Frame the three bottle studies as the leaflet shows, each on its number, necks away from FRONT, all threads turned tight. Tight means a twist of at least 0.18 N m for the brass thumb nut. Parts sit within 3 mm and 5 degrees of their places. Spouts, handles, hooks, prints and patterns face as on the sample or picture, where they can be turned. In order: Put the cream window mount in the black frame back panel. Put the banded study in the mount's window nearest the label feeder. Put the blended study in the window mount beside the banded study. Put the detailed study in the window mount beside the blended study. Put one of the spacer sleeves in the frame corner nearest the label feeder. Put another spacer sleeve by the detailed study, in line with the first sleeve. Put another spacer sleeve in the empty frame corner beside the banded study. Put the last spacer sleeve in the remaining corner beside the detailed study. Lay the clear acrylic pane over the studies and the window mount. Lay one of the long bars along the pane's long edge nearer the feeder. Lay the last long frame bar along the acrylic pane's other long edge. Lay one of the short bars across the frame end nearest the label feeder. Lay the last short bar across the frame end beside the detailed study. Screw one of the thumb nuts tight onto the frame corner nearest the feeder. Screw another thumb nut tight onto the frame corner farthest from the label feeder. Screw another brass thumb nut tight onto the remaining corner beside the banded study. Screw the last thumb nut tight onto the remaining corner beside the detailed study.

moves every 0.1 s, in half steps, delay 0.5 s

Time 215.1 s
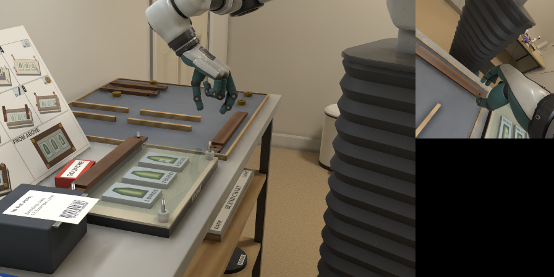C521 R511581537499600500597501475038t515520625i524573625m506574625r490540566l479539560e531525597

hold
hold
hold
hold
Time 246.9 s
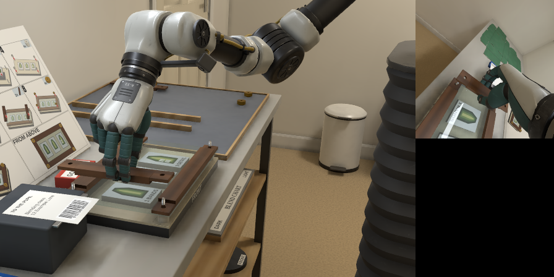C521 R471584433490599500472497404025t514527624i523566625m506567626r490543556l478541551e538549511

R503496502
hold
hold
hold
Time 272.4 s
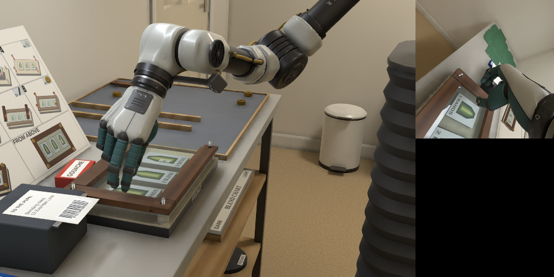C521 R468582439477597502485498401038t515521624i524573625m506574626r490541565l478540559e536548518

R478494561502472489500
R486496543502480492500
R494496522502490497500
hold
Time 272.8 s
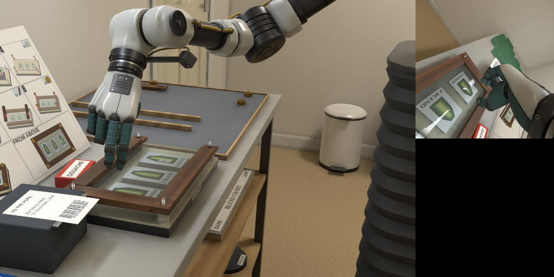C521 R461582455486599499509500400038t515521624i524573625m506574626r490540566l479539560e527537528

hold
R506496501500500500500
hold
hold
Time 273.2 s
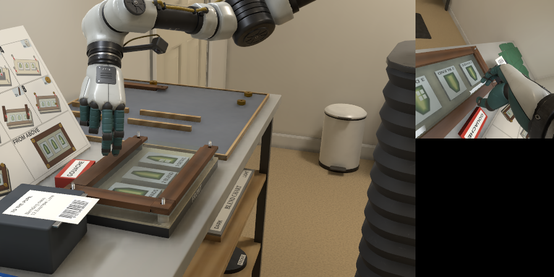C521 R458582465491600498523500403038t515521624i524573625m506574626r490540566l479539560e524531526

hold
R498496515500502500500
R490496533500506500500
R479496560500510500500
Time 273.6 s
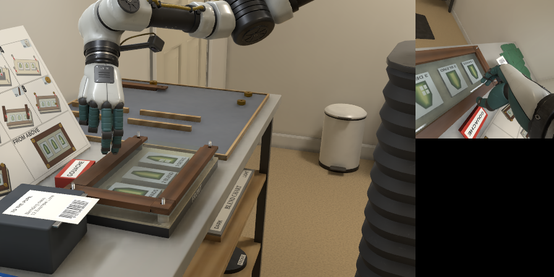C521 R458582465492600498524500403038t515521624i524573625m506574626r490540566l479539560e524531526

R472496576500512500500
R469496588500514500500
R468496590499514502500
R470494587500514500500
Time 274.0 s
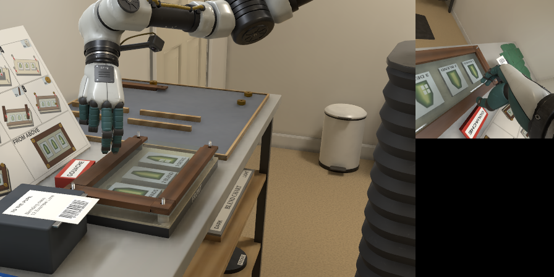C521 R457582468492600498523500403038t515521624i524573625m506574626r490540566l479539560e523530528

R475494578502512501500
R484496555500508500500
R491496539502506501500
R498496520
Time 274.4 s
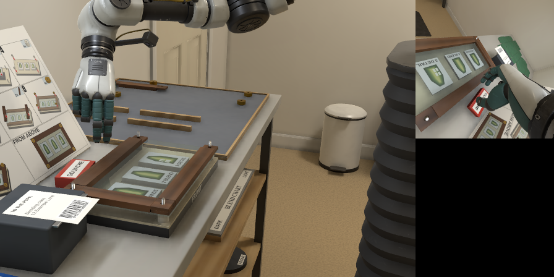C521 R450582483492600499514500401038t515521624i524573625m506574626r490540566l479539560e522525537

hold
hold
hold
hold
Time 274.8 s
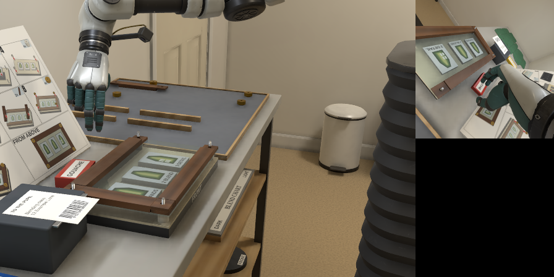C521 R445582495492600499508500400038t515521624i524573625m506574626r490540566l479539560e521521540

hold
R508494498
hold
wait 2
B499499499
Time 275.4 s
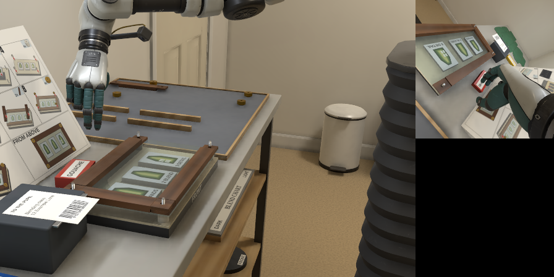C521 R445582497491600500507501400038t515521624i524573625m506574626r490540566l479539560e521521540

B497497497
R506496501 B493494494
B488491491
B483487487
B479484484
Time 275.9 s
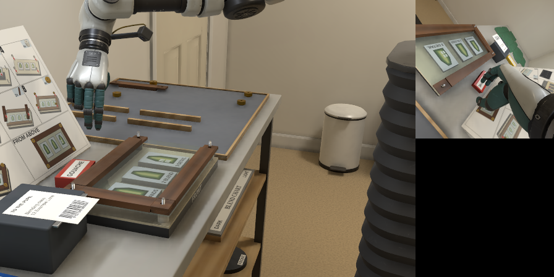C521 R445582496491600500507501400038t515521624i524573625m506574626r490540566l479539560e521520541

B476482481
B474480479
B471477477
B469475475
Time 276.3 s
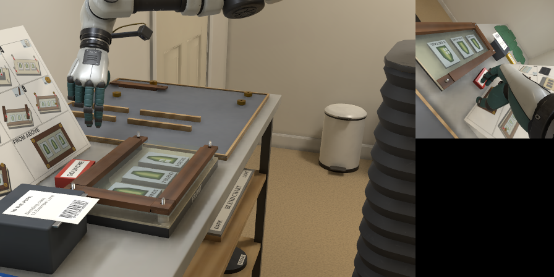C521 R444582504491600501505501400038t515521624i524573625m506574626r490540566l479539560e521520549

B465474473
B464473472
B463472471
B463471470
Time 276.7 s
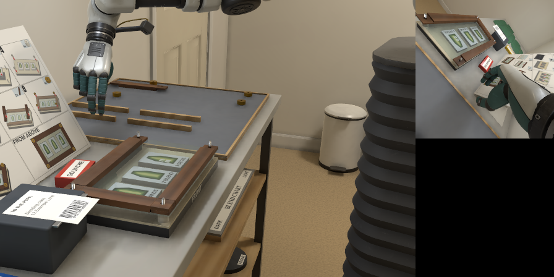C521 R442582527491600501500501400038t515521624i524573625m506574626r490540566l479539560e521520569

B463472470
B463472471
B465473473
B466474473
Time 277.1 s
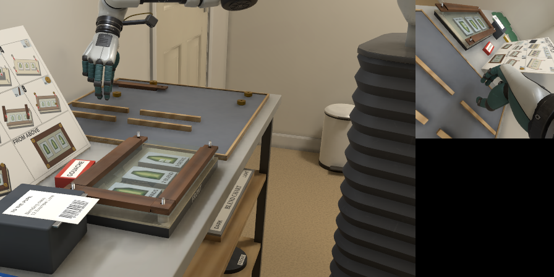C521 R441582564492600501491501400038t515521624i524573625m506574626r490540566l479539560e523520596

B469476475
B471478477
B474479479
B477482481
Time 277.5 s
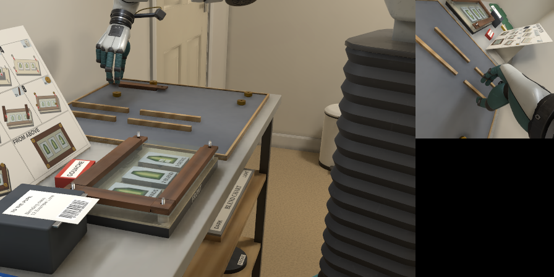C521 R442582595492600502484501401038t515521624i524573625m506574626r490540566l479539560e527520624

B481485485
B484488488
B488491491
B493494494
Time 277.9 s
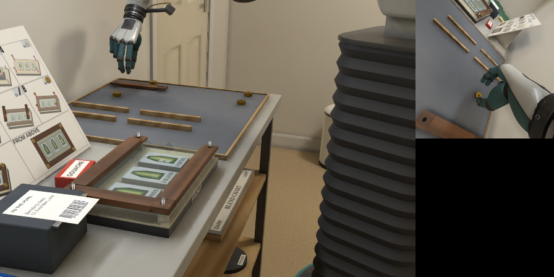C521 R446582624492600502477500403038t515521624i524573625m506574626r490540566l479539560e532520646

hold
R503496495500500500500
hold
hold
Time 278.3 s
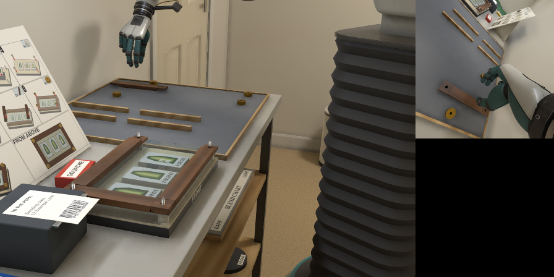C521 R449582642492600503473500404038t515521624i524573625m506574626r490540566l479539560e536520659

hold
hold
hold
hold
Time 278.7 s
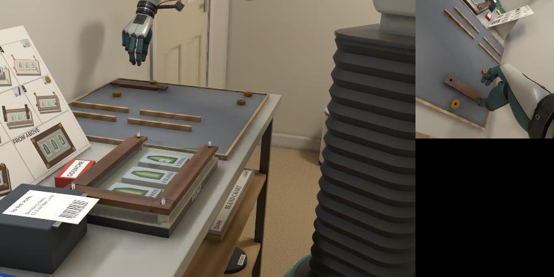C521 R450582644492600503472500404038t515521624i524573625m506574626r490540566l479539560e536520660

hold
hold
hold
R512512495
